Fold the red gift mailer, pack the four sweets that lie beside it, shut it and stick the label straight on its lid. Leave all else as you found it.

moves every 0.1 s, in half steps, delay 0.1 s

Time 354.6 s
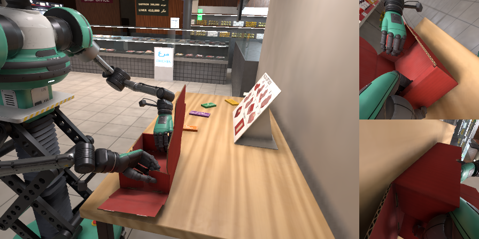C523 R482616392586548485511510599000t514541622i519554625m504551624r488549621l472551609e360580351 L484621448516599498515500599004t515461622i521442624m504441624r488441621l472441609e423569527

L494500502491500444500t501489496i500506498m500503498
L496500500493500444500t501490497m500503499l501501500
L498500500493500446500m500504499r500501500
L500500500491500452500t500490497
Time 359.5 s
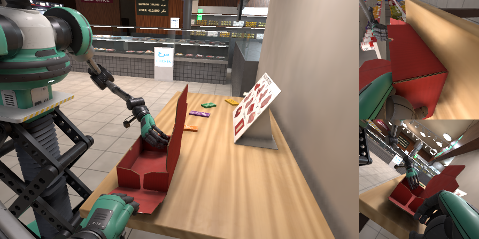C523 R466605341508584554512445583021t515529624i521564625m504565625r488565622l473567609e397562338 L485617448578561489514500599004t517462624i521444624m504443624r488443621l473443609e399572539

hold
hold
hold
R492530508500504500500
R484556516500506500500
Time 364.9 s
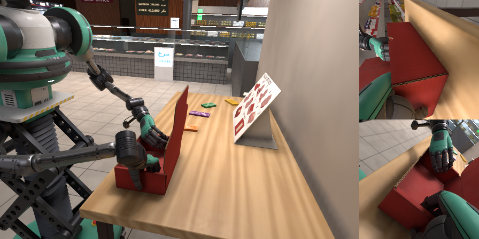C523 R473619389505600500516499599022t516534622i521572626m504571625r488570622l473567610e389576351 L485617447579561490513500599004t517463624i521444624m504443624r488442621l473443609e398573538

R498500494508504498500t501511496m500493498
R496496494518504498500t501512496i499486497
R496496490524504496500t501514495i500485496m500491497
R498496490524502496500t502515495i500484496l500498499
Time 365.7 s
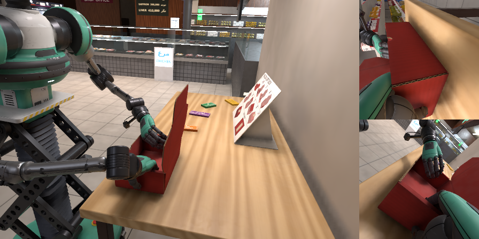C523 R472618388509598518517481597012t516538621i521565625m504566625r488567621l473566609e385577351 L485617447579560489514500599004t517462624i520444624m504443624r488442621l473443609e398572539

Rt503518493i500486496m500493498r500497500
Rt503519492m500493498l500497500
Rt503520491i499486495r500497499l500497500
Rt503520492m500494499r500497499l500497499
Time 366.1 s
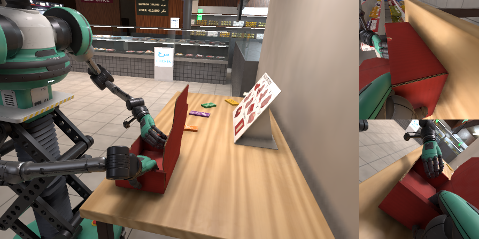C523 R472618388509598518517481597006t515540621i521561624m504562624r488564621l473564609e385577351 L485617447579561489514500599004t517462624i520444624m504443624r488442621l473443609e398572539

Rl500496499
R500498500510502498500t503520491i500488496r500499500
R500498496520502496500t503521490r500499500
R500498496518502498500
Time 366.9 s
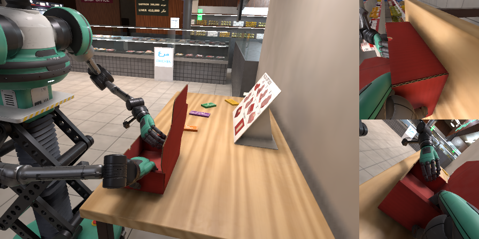C523 R472618388510596525516473595004t515540622i521559624m504560624r488561620l472564609e384578351 L485617447579560489514500599004t517462624i520444624m504443624r488442621l473443609e398572539

R500498500490506486500t503519491i500490496m500497498r500499500l500497500 Lt503473487i500512495
R498498502472510472500t502515494i500493498m500498499 Lt503477490i500509496m500506497r500502499
R494500506463510467500t502512496i500494498m500498499l501496499 Lt502480492i500508497m500505498l501501500
R492502506463510465500t501509497i499494498 Lt502482493i499507498m500504499r500501500
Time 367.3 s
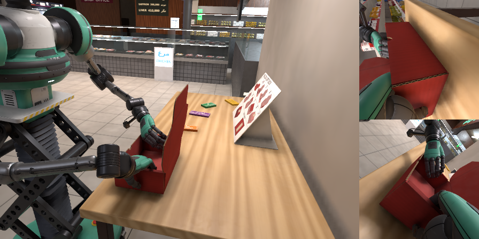C523 R472618388523597511517485597004t516541621i521560625m504561625r487562621l472564609e379578350 L485617447579560489514500599004t517462624i521443624m504443624r488442621l473443609e398572539

R494502506469508460500t501507497i499494498 Lt501483494i499506498
R496502504477506456500t501509497i499493498m500496499l501498500 Lt501484494r500501500l500501500
R496504502483504450500t501508498i500494499l501499500 Lt501485494i500506498m501504498
R496506498487502448500t501508498e424502513 Lt501485495
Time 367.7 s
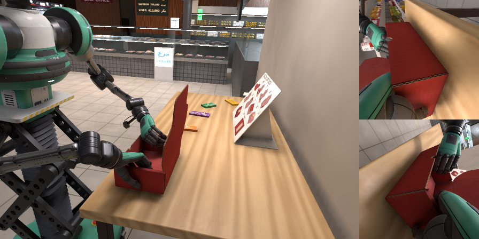C523 R472618388550586490520499598005t516540622i521560625m504561625r487562621l473562609e367579349 L485617447579560489514500599005t517463624i520443625m504442625r488442621l473443609e398572539

R498506498489500456500l500499500 Lt501486495i500505498
R500506498491500466500t500508497 Lm500503499
R502508498494500470500
R500516498494500472500t498509497i499493498 Li500504499
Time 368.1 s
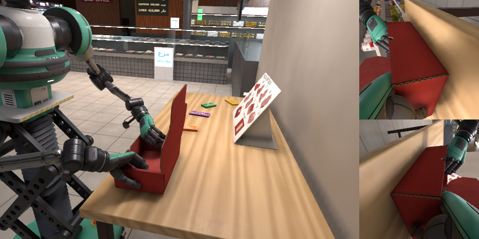C523 R472617388572568485520500598005t518540623i521560625m503561625r487561621l473561609e354579351 L485617447580560489514500599005t517463624i521443624m504442625r488442621l473442609e398573539

R498520498494498480500i499492497m501495498 Lt500487495i500505498l500501500
Rt499509496
R500522496498496490500
hold
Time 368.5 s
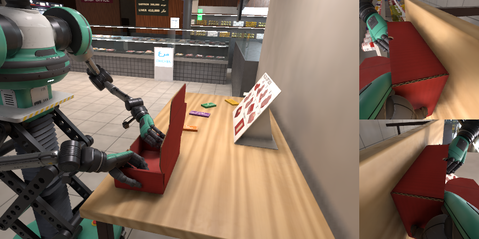C523 R472616388576563483522500598005t518540623i521560625m504560625r487561621l473561609e352579352 L485617447580559489514500599005t516463624i521443624m504442625r488441622l473442610e397573538

hold
Rt499513496i500490497m500494498 L502522506t501484494i499507498
R500522498t500513495i500491497m500495498 L502524506m500504498
Rt500504498i500497499m500498499r500499500 Lt500495498i500502499m500501499r500501500l500501500
Rt500499500i499501500m500501500r500501500l500501500 Lt500501500i501499500m500499500r500499500l500499500
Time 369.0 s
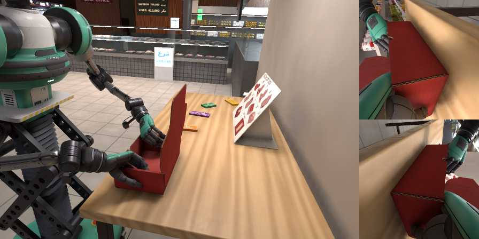C523 R472616388576563483522499598005t518540623i522560625m504560625r487561621l473561609e352579352 L485617447580560489513500599005t516463624i520443625m504442625r488441622l473442610e397573538

Rt500499500i499501500 Lt500501500i501498500m500499500r500498500l500498500
Rl500501500 Lt500502500i500498500m500498500r500498500l500498500
R498524498 Lt500501500
Lr500499500l500499500
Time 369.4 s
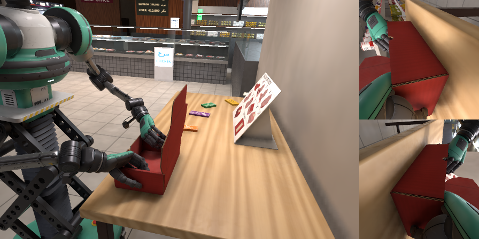C523 R472616388576563483522499597008t518538623i521561626m504562626r487562621l473562609e352579352 L485617447579560489513500599010t516465624i521441624m504440625r488439622l473440610e397573538

Lt500502500r500499500l500497500
R498522498t500498499i500501499m500502499r500502500l500502500 L502520506t500505500i500497500m500497500r500497500l500494500
R498510498498496496500t499496499i500503499m500503499r500503500l500503500 L502510502i500496501m500496501r500496500l500494500
R498498500502496504500t500498500r500502500l500502500 L502498498500502500500t499504501i500496501
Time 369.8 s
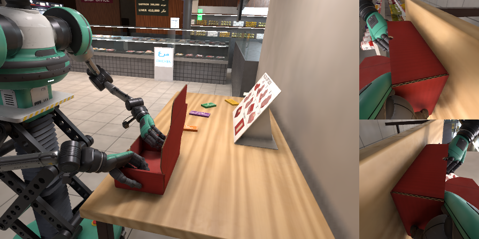C523 R472616388576563483523500597010t518538622i521562625m504563625r487564621l473564609e351579352 L485617447579561490513500599015t516468624i521439624m504438625r488437622l473435610e397573538

R500480500506496520500t499491501i500507500m500506500r500507500l500507500e522502492 L502482498502500518500t499507500i500493500m500493500r500493500l500493499
R502460500511496538500t499490502r500506500l499507500e550502487 L502464498507500540500i500494500
R502452502513498550500t498491502i500504501r500504500 L500452500511502552500m500496500r500496500
R500448502513500554500t498495501 L498450502511502556500t500502500
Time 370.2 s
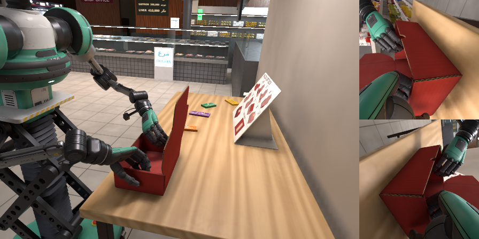C523 R471612388560579487522500598026t517528624i521569625m504569625r487570621l473571609e357580351 L484612447566575493513499599029t515475624i521431625m504431625r488430622l473428609e403572538

R494448502511500554500t499497500l500501500 L490448502511500554500
R486444502511500550500r500500501 L484444500509500550500
R480440504511500544500t500499500 L476440504509500544500
R476440506509498536500 L474442506509500538500
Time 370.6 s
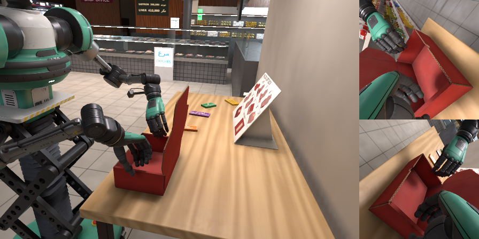C523 R468601388528596494522500598030t515524624i521570626m504570625r487571622l473572609e374578348 L481602448535594498514496599031t515476624i521431625m504430625r488429622l473427609e417568535

R484462504504498522500 L482462504506500524500
R494486502502500510500
L498498498
hold
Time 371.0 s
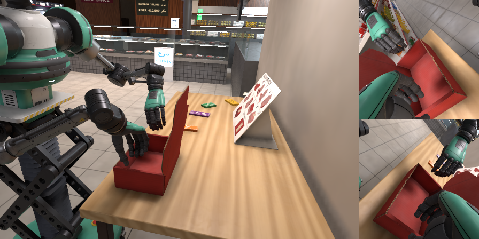C523 R465595389515599497522500598031t515524624i521570626m504570625r487571622l473572609e381576346 L478595449522598502515495599031t515476624i521431625m504430625r488429622l473427609e422565534

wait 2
L498500502
hold
R498500502
hold
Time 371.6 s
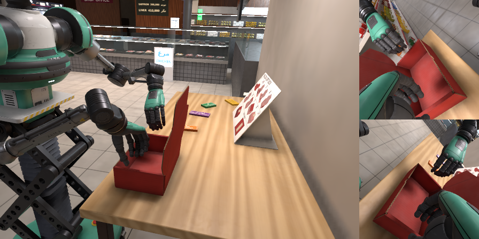C523 R465595389515599497522500598031t515524624i521570626m504570625r487571622l473572609e381576347 L478595449522598502515495599031t515476624i521431625m504430625r488429622l473427609e422565533

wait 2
Lt500501501i500498501
Lt500508502i499489502m500509494r500505497l500502500
Lt500521502i497477502m501522478r501522485l502514496
Lt500528499i495471498m502522463r502528468l506529482
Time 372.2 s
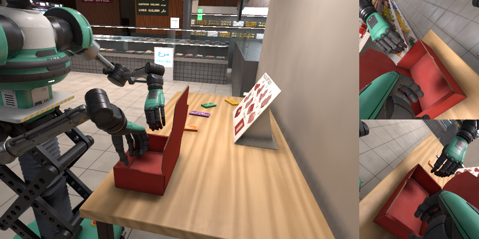C523 R465595389515599497522500598031t515524624i521570626m504570625r487571622l473572609e381576347 L478595449521598502515495599034t515479625i521427626m504433624r488431621l473428609e422565533

Lt501527497i496477496m503515460r502523455l506530464
Lm501506476r501508462l501517461
Lt500508498m500501489r501501482
Lm500500495l500498489
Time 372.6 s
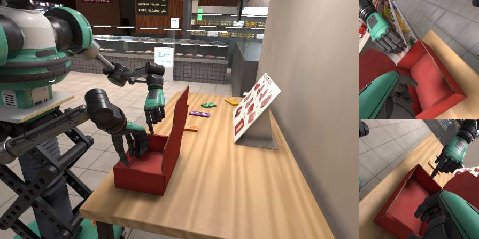C523 R465595389515599497522500598031t515524624i521570626m504570625r487571622l473572609e381576347 L478595449521598502515495599068t515510624i516396624m506457579r490461573l478462573e422565533

Lr500500498l501500495
Lr500499497l501500496
B500503498
Lr500500499 B499509493
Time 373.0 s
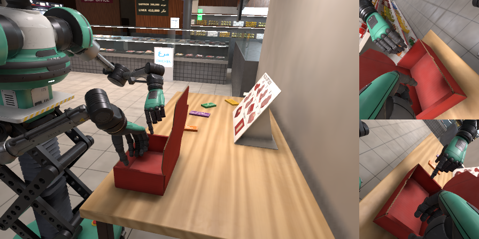C523 R465595389515599497522500598031t515524624i521570626m504570625r487571622l473572609e381576347 L478595449521598502515495599072t515513623i516395624m506457574r490460567l478461561e422565533

R500498502 B498516487
B498523482
B498530477
B497537471
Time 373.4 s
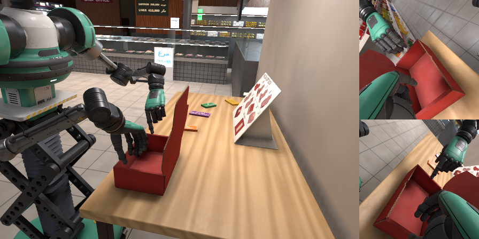C523 R463595392515599497525500597031t515524624i521570626m504570625r487571622l473572609e378576352 L478595451522598501518495598072t515513623i516395624m506457574r490460566l479461560e426565538

R502500502 B497542467
B497547464
B497551460
B497554457
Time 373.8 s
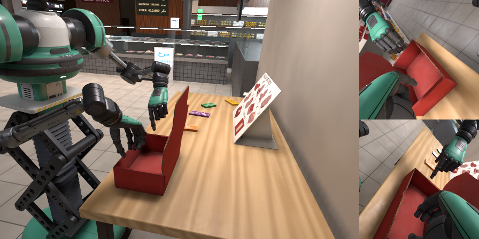C523 R461595401515599495534500594031t515524624i521570626m504570625r487571622l473572609e372576369 L481595458522598499527495596071t515513623i516395624m506457574r490460566l479461560e437565549

B497556456
L500500500 B496558455
B496559454
B496558455
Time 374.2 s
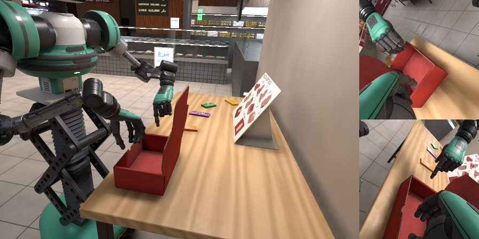C523 R458595413514599493546500589031t515524624i521570626m504570625r487571622l473572609e366576393 L485595467521598496539495592071t515513623i516395624m506457574r490460566l479461560e454565563

B497556456
B497554457
B497552460
B497547463
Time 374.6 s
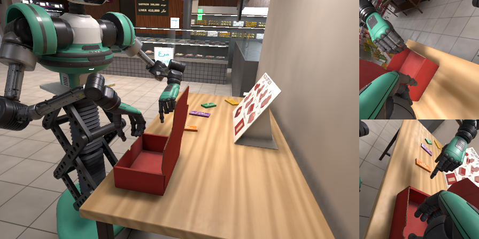C523 R457594425513599491557500582031t515524624i521570626m504570625r487571622l473572609e363576417 L491595475521598493551495586071t515513623i516395624m506457574r490460566l479461560e472565574

B497542467
B497537471
B497531476
B498524481
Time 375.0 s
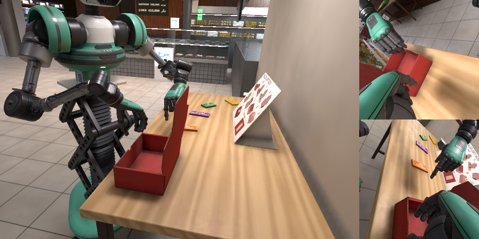C523 R457594435512599490565500576031t515524624i521570626m504570625r487571622l473572609e363576436 L496595481520598491560495580071t515513623i516395624m506457574r490460566l479461560e488565582

B498517487
B499510492
hold
hold
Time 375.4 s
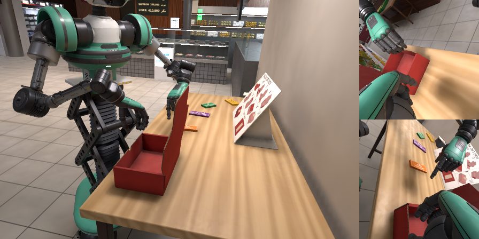C523 R458595439511599489568500573031t515524624i521570626m504570625r487571622l473572609e363576444 L499595483519598491563495578071t515513623i516395624m506457574r490460566l479461560e494565584

hold
hold
hold
hold
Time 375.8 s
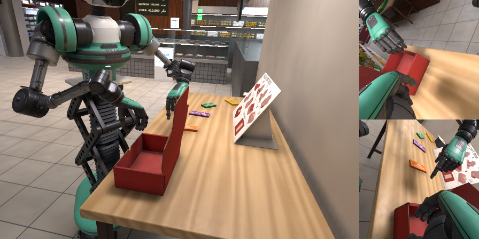C523 R458595438511599490568500573031t515524624i521570626m504570625r487571622l473572609e363576445 L499595483519598491563495577071t515513623i516395624m506457574r490460566l479461560e494565584

hold
hold
hold
hold
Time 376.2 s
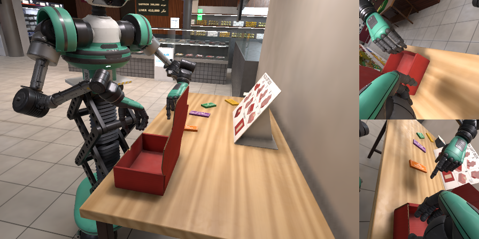C523 R458595438511599490568500573031t515524624i521570626m504570625r487571622l473572609e363576445 L499595483519598491563495578071t515513623i516395624m506457574r490460566l479461560e494565584

hold
hold
R496498498502502499500 L503500505501496502500t500499500i499502500
R477496486514506496500 L516508530501478509500t500494501i499511501
R457492472527512495500 L533516557502460515500t500489501i499516501
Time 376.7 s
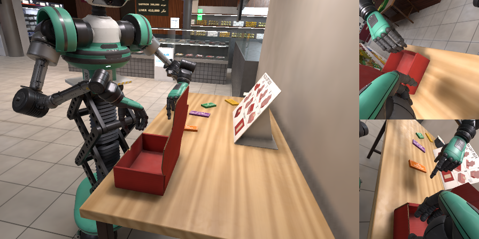C523 R457594438512599491569498572031t515524624i521570626m504570625r487571622l473572609e363576445 L499595484518598492561495579069t515511623i515397624m506457574r490460566l479461560e494565584

R447492467534516494500 L539520572503450520500t500485501i500508501
R449492470532514495500 L540522574503448520500t500493500i500505500
R467496480520508497500 L542534573504448518500t500494500
R489498493507504500500 L541542567503452517500t500494500i500508500r500500499
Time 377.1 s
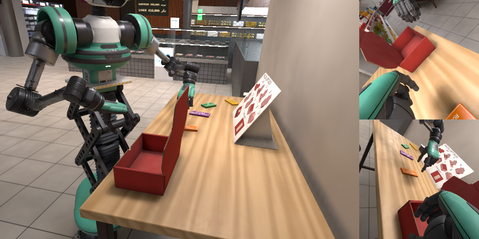C523 R447593432517598512575480563031t515524624i521570626m504570625r487571622l473572609e355576447 L507600499507600498529500596049t515498624i515410625m506457574r490460566l479461560e490562600

L526532543502470511500t500498500i500501500r500499500
L510512517i500499500r500499500
Lt500501500r500500501
L499498498502500499500
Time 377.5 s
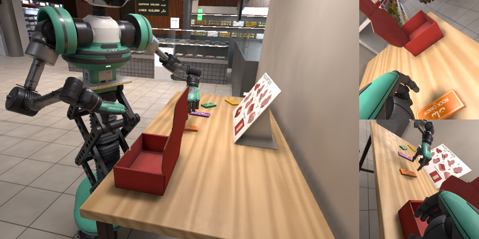C523 R447592432516598513576479562031t515524624i521570626m504570625r487571622l473572609e354576448 L512605507500600500511500599045t515495624i515412625m506457574r490459566l479461559e487559609

hold
R500500500
L498506501t500497500i500503500
L494538499t500496500i500505500r500500499
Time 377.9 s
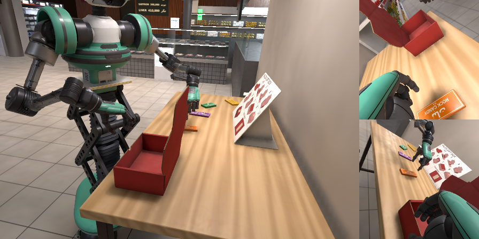C523 R446593432516598513576479562031t515524624i521570626m504570625r487571622l473572609e354576448 L512605507500600500511500599046t515495624i515412625m506457574r490460567l479461559e487559608

L490572495t500488500i501512500m500500498r500500497l500500498
L491572496500502500500t500498500i500503500m500499500r500500499l500501500
L494554499t500502500i500497500m500500501r500500501l500500501
L498542501m500500501
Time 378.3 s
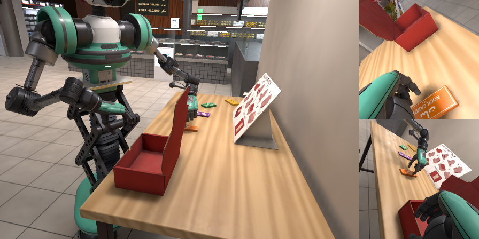C523 R446593432516598513576479562031t515524624i521570626m504570625r487571622l473572609e354576448 L510618506500600500511500599035t515488624i515419625m506456574r490460565l479461559e484563607

L500534500
L500520500
hold
Li500498500
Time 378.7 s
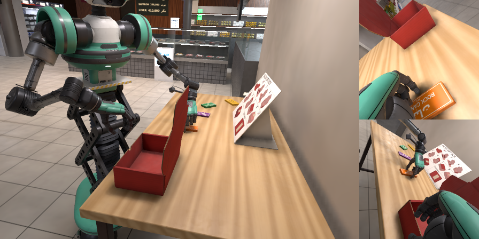C523 R446592432516598513576479562031t515524624i521570626m504570625r487571622l473572609e354576448 L510623506500600500511500599040t515492624i515416625m506456574r490460566l478461560e483565606

hold
Lt500496500i500503500
L499504503t500494500i500506500
L499498503
hold
Lt500496500i500505500
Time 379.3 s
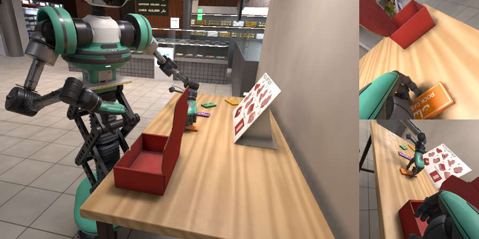C523 R446593432516598513576479562031t515524624i521570626m504570625r487571622l473572609e354576448 L510623506500600500511500599034t515488624i515420625m506456574r490460566l478461560e483565606

Li500505500
Lt500497500
Lt500496500i500504500
Lt500496500i500504500
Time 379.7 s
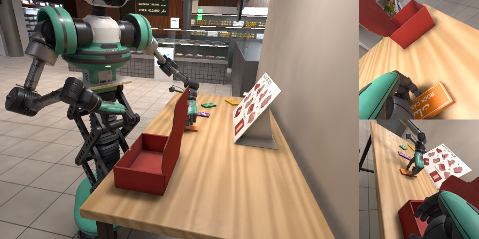C523 R446593432516598513576479562031t515524624i521570626m504570625r487571622l473572609e354576448 L510623506500600500511500599028t515484624i515425625m506457574r490460566l478461560e483565606

Lt500499500i500501500
Lt501490499i501509499m500500498r500500498l501500499
Lt501480496i502519496m500500497r500500497l501500497
Lt502474494i503525493m500500497
L500498500m500500497r500500497l500500497
L500490500t502474493i503526492m500500497r500500497
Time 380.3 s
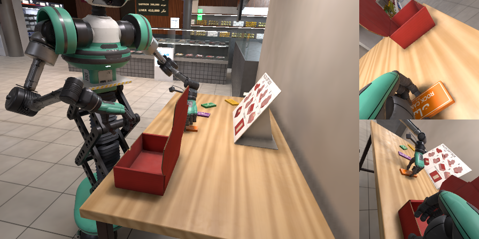C523 R446593432516598513576479562031t515524624i521570626m504570625r487571622l473572609e354576448 L510623506500600500511500599024t515481624i515427625m506456571r490460563l479461557e483565606

L500476500m500500497r500500497l501500498
L500456500m500500497r500500497l501499498
L500440500
L500430500m500500497r500499497l500500498e511484507
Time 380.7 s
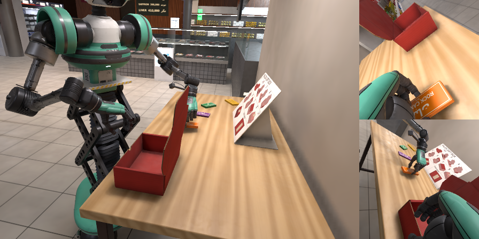C523 R446593432516598513576479562031t515524624i521570626m504570625r487571622l473572609e354576448 L510616506500600500511500599024t515481624i514427625m506456567r491460560l479460554e484563607

L500432500
L500458500m500500497l500500498
L500484500m500499498r499499498
hold
